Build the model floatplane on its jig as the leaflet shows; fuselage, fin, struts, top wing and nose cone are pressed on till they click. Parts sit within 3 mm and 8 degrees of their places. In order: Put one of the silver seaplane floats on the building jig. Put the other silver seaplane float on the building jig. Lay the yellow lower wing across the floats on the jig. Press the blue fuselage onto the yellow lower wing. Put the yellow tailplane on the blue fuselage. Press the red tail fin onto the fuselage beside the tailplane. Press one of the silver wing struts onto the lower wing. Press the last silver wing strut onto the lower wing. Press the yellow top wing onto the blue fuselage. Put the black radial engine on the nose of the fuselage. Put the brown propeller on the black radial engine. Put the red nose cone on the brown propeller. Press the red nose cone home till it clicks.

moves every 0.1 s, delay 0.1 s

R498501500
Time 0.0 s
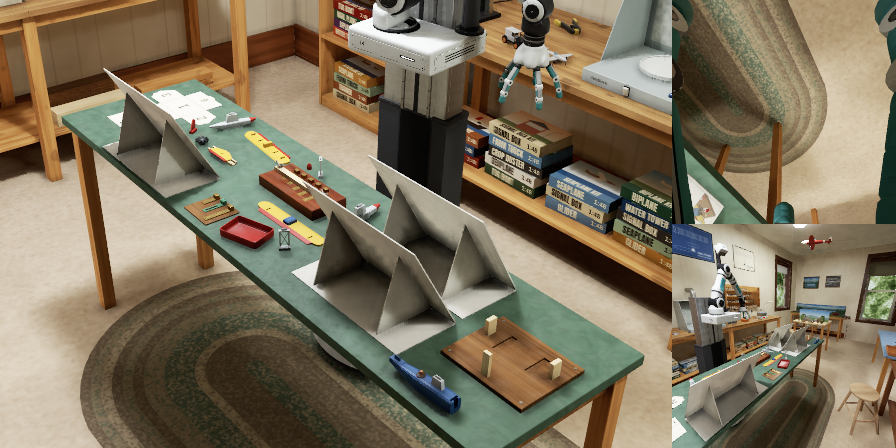C532 R639771869500600500573500432158t500410647i585472647m553573647r447573647l415472647e576638908

Ri502499499l498499499
Ri510497495l490497495
Ri519494489l481494489
Ri518494489l482494489
Ri516495489l484495489
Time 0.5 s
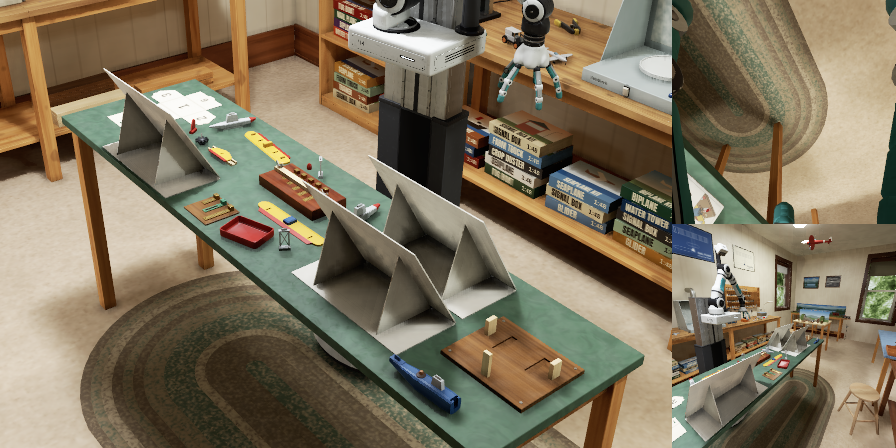C532 R639771869500600500573500432158t500410647i594469642m553573647r447573647l406469642e576638908

Ri512496491l488496491
hold
hold
R497500499
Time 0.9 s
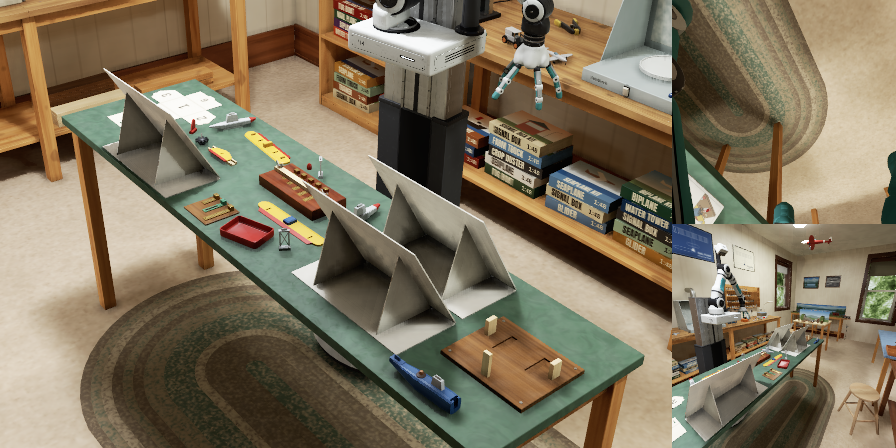C532 R639771869500600500573500432158t500410647i612464630m553573647r447573647l388464630e576638908

R488502494501503500500t500504500m498497500r502497500
R477505487503506501500t500507500m496494500r504494500
R465508481504509502500t500510500m494492500r506492500
R458509478504511503500t500510500m494492500r506492500
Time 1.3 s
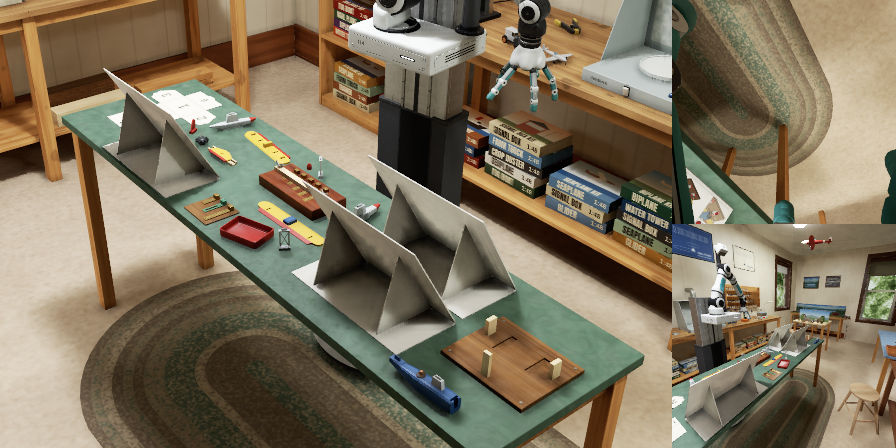C532 R634772867500600502570501429156t500414647i613463629m550569647r450569647l387463629e574638907

R453509476505512503500t500509500m494492500r506492500
R451510475505512504500t500507500m494492500r506492500
R450511475505512504500t500505500m494491500r506491500
R450511477504512504500t500505500m494491500r506491500
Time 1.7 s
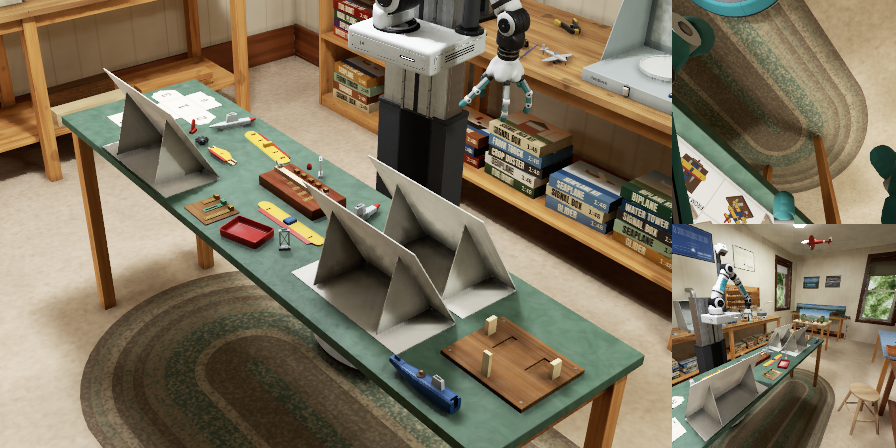C532 R615775857496599509556510418131t500426647i613463629m543559647r457559647l387463629e570638900

R449510478504512505500t500506500m494491500r506491500
R448510479504511505500t500507500m493491500r507491500
R448511480503511505500t500508500m493491500r507491500
R447511482503510505500t500508500m493491500r507491500
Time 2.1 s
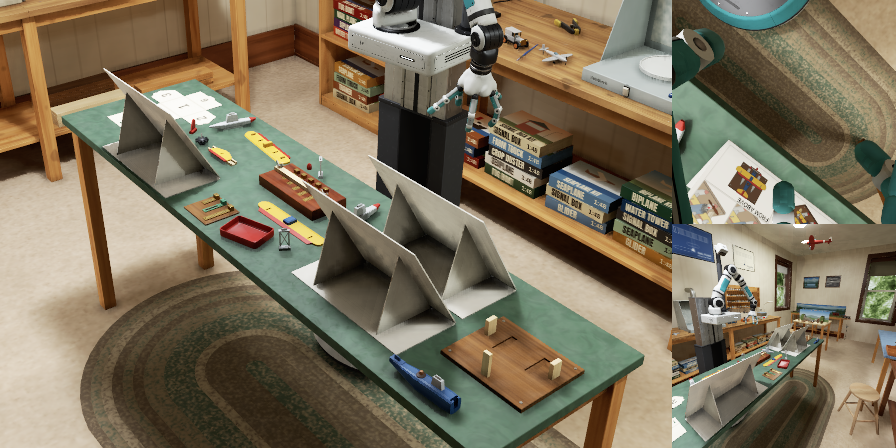C532 R593779847493598517540519410109t500433647i613463629m536549647r464549647l387463629e565640892

R447510484503510505500t500508500m493491500r507491500
R446511486503509505500t500508500m493491500r507491500
R445511490502507504500t500508500m493490500r507490500
R445510495501506504500t500509500m493490500r507490500
